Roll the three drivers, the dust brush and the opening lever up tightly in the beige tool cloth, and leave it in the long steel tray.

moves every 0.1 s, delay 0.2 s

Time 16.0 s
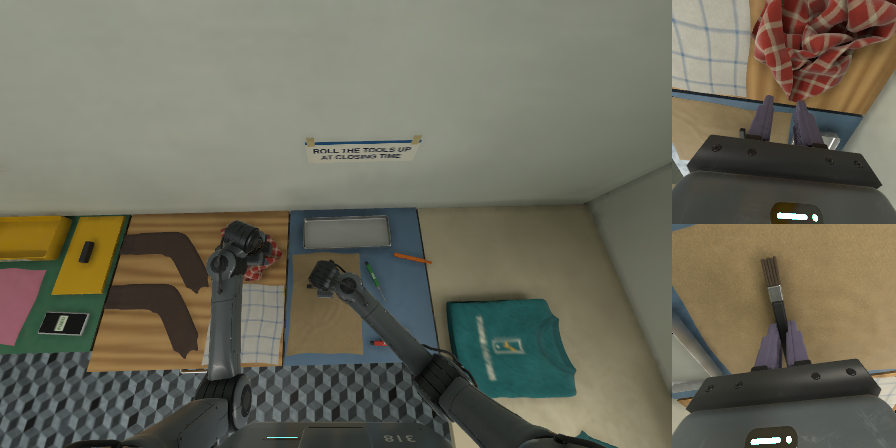C569 R491725275500600500500500400013e555649215 L441702296500600500500500600030e442649208 E500569

hold
R500500500500500500514
R500500500500500500505
hold
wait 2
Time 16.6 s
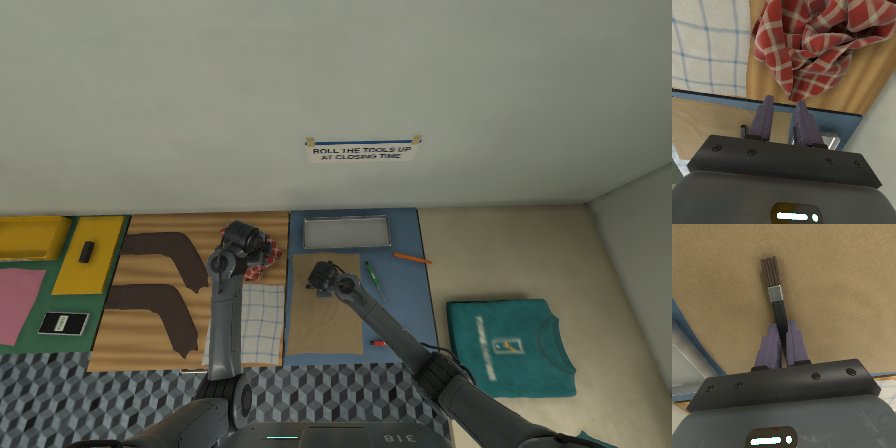C569 R491727275500600500500500400013e555648216 L441702296500600500500500600030e442649208 E500569

hold
R501498500
R506486497
R514474493500500500514
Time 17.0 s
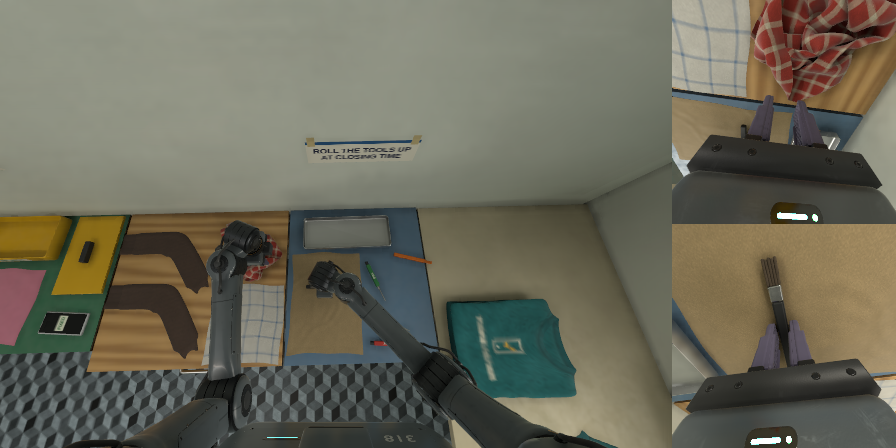C569 R491726275500600500500500400018e555648216 L441702296500600500500500600030e442649208 E500569

R527473486500505499500
R538477480500510499500
R545483476500512500500
R548488475500513500500
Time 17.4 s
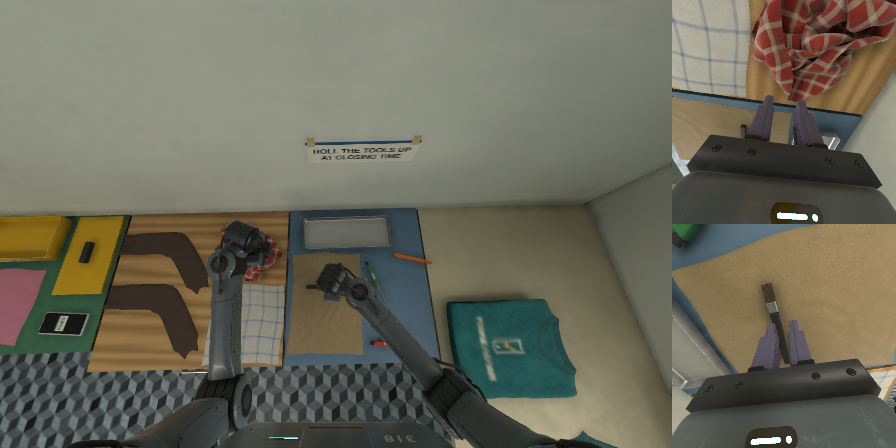C569 R499716271500600500495500400021e559649208 L441702296500600500500500600030e443649208 E500569

R548493475499513500500
R548496475499513499500
R548499475500513499500
R547501476500512500500
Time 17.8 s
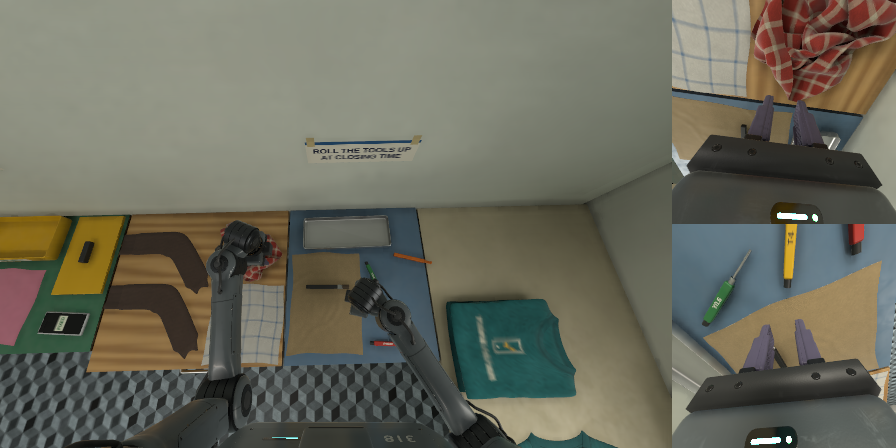C569 R520711260499600500476500403032e569648188 L441702296500600500500500600030e443649208 E500569

R539505480500510500500
R528507485500508499500
R517505492500505499500
R509502496500503500500
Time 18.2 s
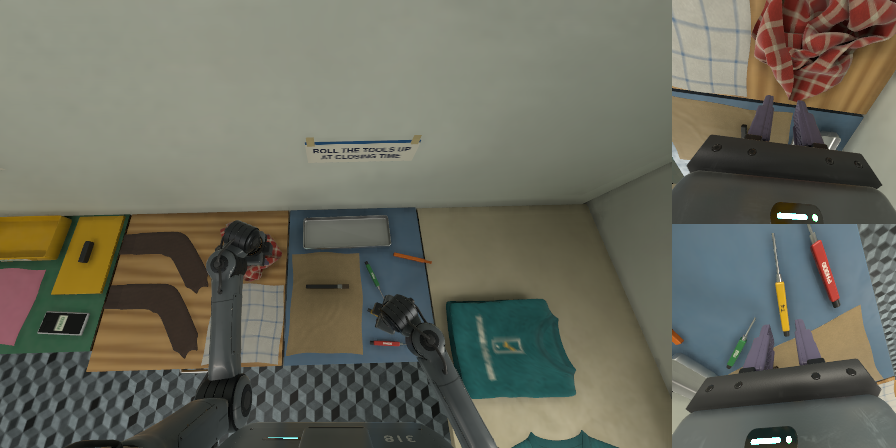C569 R540713249500600500458500409032e576641169 L441702296500600500500500600030e442649208 E500569

R503501498500501500500
hold
hold
hold
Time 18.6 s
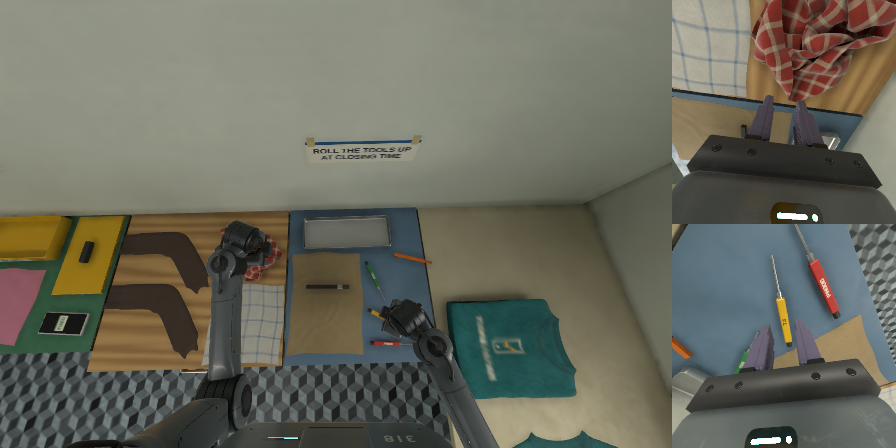C569 R542714248500600500456500410032e576640167 L441702296500600500500500600030e442649208 E500569

R500516500
R500532501
R501532501
R500523500
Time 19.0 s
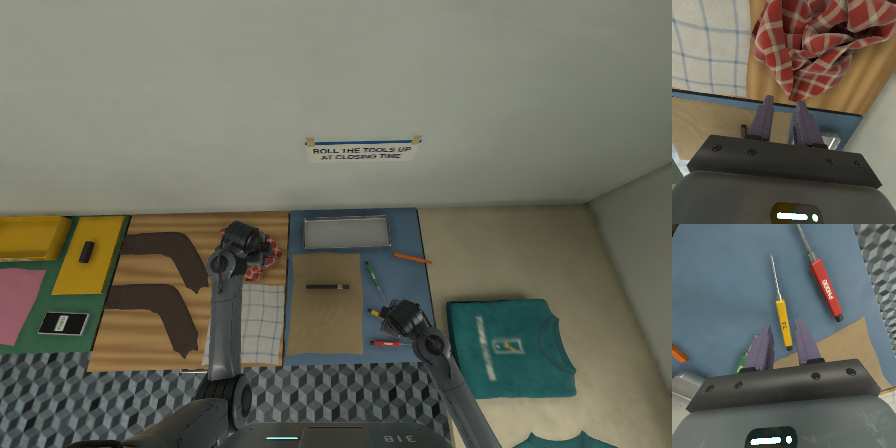C569 R542721248500600500456500410032e579641170 L441702296500600500500500600030e442649208 E500569

R499512499
hold
hold
R500500500500500500468
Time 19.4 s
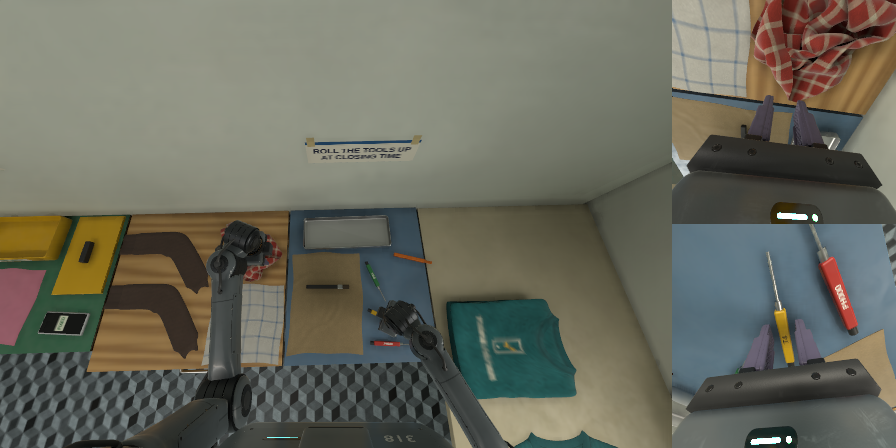C569 R542727248500600500456500410032e581642173 L441702296500600500500500600030e442649208 E500569

R500500500
hold
hold
hold
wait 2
